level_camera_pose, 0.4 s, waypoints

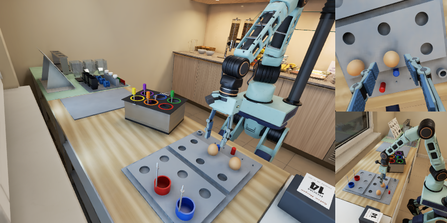R 218 387 566, -6 100 -5, -67 0 74, 60. Base. Camera 491, 3 45 89, 100 -7 0
R555597392494600495433500574060 B500500500

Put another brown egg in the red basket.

R554608391494600495433500575053
